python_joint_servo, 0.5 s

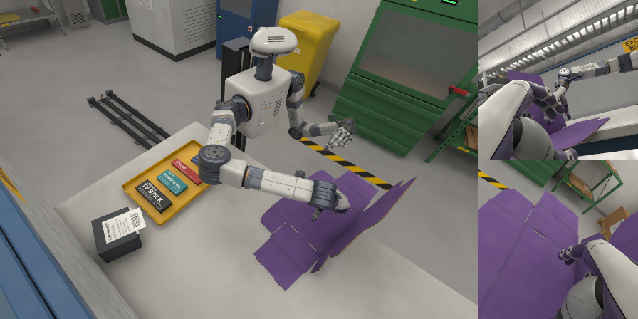R joints 110 52 -105 83 132 -64 -57, 592 -223 938, 8 4 -100, 19 98 5, 96, tips 15 -12 123, 23 106 124, 6 106 125, -10 40 66, -21 39 60. L joints 11 14 5 121 106 -72 -32, 421 79 935, -1 -91 -40, -32 38 -86, 50, tips 15 -14 125, 24 -78 126, 6 -79 126, -10 -40 67, -22 -39 60. Torso joints 541. Base. Camera 645 -782 1663, -44 50 -74, 69 72 8
right.servo_j([1.913, 0.901, -1.831, 1.453, 2.298, -1.116, -0.987])
right.gripper.move(0.096)
right.move_thumb(0.015, -0.012, 0.123)
right.move_index(0.023, 0.106, 0.124)
right.move_middle(0.006, 0.106, 0.125)
right.move_ring(-0.010, 0.040, 0.066)
right.move_little(-0.021, 0.039, 0.060)
left.servo_j([0.185, 0.237, 0.095, 2.108, 1.845, -1.252, -0.557])
left.gripper.move(0.050)
left.move_thumb(0.015, -0.014, 0.125)
left.move_index(0.024, -0.078, 0.126)
left.move_middle(0.006, -0.079, 0.126)
left.move_ring(-0.010, -0.040, 0.067)
left.move_little(-0.022, -0.039, 0.060)
torso.move(0.541)
base.move(0.000, 0.000, 0.000)

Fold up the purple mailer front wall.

right.servo_j([1.862, 0.812, -1.801, 1.137, 2.343, -1.346, -1.266])
right.move_index(0.024, 0.107, 0.124)
left.servo_j([0.191, 0.222, -0.111, 2.081, 1.797, -1.038, -0.955])
left.gripper.move(0.047)
left.move_thumb(0.015, -0.015, 0.125)
left.move_index(0.024, -0.078, 0.125)
left.move_middle(0.006, -0.077, 0.126)
left.move_ring(-0.010, -0.040, 0.066)
left.move_little(-0.021, -0.039, 0.060)
